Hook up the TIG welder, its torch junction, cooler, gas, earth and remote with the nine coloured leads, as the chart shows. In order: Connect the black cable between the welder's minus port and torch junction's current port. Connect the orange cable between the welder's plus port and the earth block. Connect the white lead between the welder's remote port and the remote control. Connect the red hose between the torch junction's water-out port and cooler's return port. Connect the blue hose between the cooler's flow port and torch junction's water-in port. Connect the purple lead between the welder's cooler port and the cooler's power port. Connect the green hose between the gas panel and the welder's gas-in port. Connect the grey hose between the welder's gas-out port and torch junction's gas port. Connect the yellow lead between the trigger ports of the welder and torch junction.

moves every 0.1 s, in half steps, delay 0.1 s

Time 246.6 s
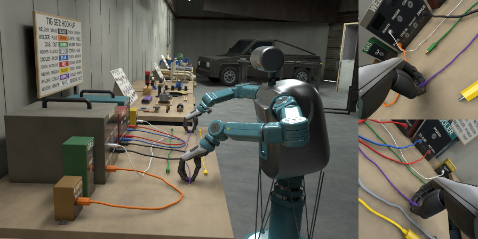C512 R519630766498600506400498503009t515533624i524557625m507557625e603571804 L512630571498600493600502502009t514467624i524444625m506442625e599572536

R498480499 L500482500i498510496
R499460497 L501460503
R501442496 L501440506
R500424493 L500424507
R498412492 L500412507
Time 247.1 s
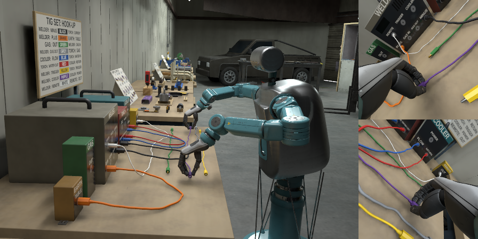C512 R519622765498600506400498503009t515533624i524557625m507557625e603570805 L512622572498600493600502502009t515467624i524444625m507443625e599570536

R500404490e487476498 L499404509
R500402490e485474497 L500402510
R498402492 L500402510
R500402493 L499400509
R500410493 L499410509e464490510
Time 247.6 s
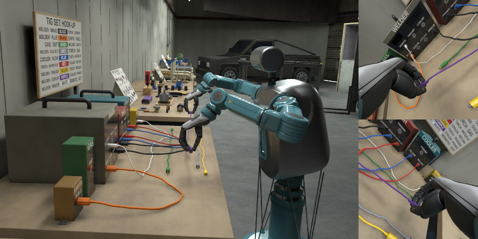C512 R519597762498600506400498503009t515533624i524557625m507557625e600564804 L512597574498600493600503502009t515467624i524444625m507443625e595568537

R498420492 L500420507e466484511
R500436493 L501436506
R501456496 L499456504
R499476497 L501476503
hold
